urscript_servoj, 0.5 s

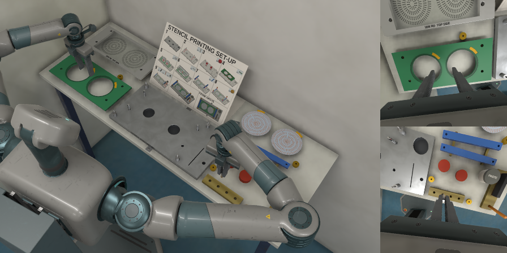R joints 110 73 -109 135 -86 86 -114, 414 -361 114, 0 0 -100, -8 -100 0, 9. L joints 94 58 -95 96 -89 88 -153, 612 407 91, 0 0 -100, -19 -98 0, 56. Torso joints 684. Base. Camera -204 -545 1339, 50 26 -83, 46 -89 0
servoj([1.9241, 1.2706, -1.8979, 2.3628, -1.4973, 1.5052, -1.9857]) # right
rq_move(238) # right
servoj([1.6355, 1.0177, -1.6597, 1.6802, -1.5458, 1.5327, -2.6724]) # left
rq_move(143) # left
set_torso([0.684])
set_base([0.000, 0.000, 0.0000])

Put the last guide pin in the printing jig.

servoj([1.8585, 0.8325, -1.8663, 2.2540, -1.4758, 1.3828, -1.7147]) # right
rq_move(255) # right
servoj([1.6358, 1.0199, -1.6593, 1.6834, -1.5457, 1.5321, -2.6714]) # left
set_base([0.000, 0.000, 0.0001])
